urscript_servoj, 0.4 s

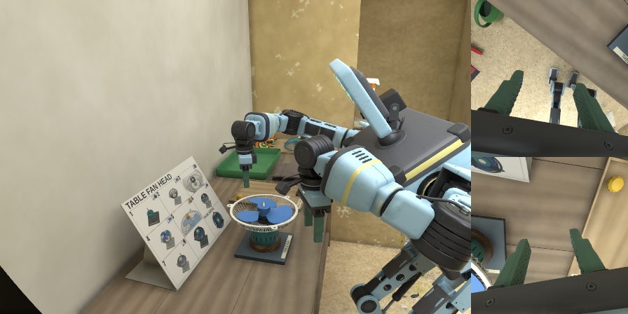R joints 140 39 -97 85 103 -95 50, 574 -236 155, 0 0 -100, -7 -100 0, 52. L joints 143 50 -85 107 -70 107 -120, 465 251 222, -1 0 -100, 0 -100 0, 66. Torso joints 335. Base. Camera 710 975 692, -8 -94 -33, -99 10 -6
servoj([2.4348, 0.6761, -1.6878, 1.4877, 1.8038, -1.6650, 0.8794]) # right
rq_move(134) # right
servoj([2.4939, 0.8789, -1.4757, 1.8621, -1.2222, 1.8616, -2.0965]) # left
rq_move(102) # left
set_torso([0.335])
set_base([0.000, 0.000, 0.0000])

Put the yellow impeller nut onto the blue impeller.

servoj([2.3618, 0.8176, -1.7127, 1.4517, 1.7206, -1.6195, 0.6464]) # right
set_base([0.000, 0.000, -0.0001])
